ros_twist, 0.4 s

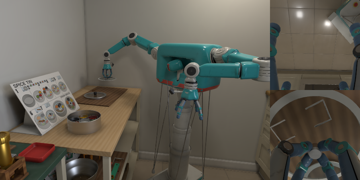R 236 -737 142, -1 0 -100, 41 91 0, 15, tips 0 -15 122, 15 0 123, 0 13 123, -13 0 122. L 375 310 148, 0 0 -100, 0 -100 0, 126, tips 0 73 123, 73 0 123, 0 -73 123, -73 0 123. Base. Camera 1123 840 492, -59 -76 -26, -79 61 2

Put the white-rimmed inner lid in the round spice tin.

right_twist: {linear: {x: -0.001, y: 0.000, z: 0.001}, angular: {x: 0.00, y: 0.00, z: 0.00}}
right_gripper: {position: 0.000}
right_thumb: {thumb_x: 0.000, thumb_y: 0.000, thumb_z: 0.000}
right_index: {index_x: 0.000, index_y: 0.000, index_z: 0.000}
right_middle: {middle_x: 0.000, middle_y: 0.000, middle_z: 0.000}
right_ring: {ring_x: 0.000, ring_y: 0.000, ring_z: 0.000}
left_twist: {linear: {x: -0.001, y: 0.000, z: 0.001}, angular: {x: 0.00, y: 0.00, z: 0.00}}
left_gripper: {position: 0.126}
left_thumb: {thumb_x: 0.000, thumb_y: 0.000, thumb_z: 0.000}
left_index: {index_x: 0.000, index_y: 0.000, index_z: 0.000}
left_middle: {middle_x: 0.000, middle_y: 0.000, middle_z: 0.000}
left_ring: {ring_x: 0.000, ring_y: 0.000, ring_z: 0.000}
cmd_vel: {linear: {x: 0.030, y: 0.001}, angular: {z: 0.053}}
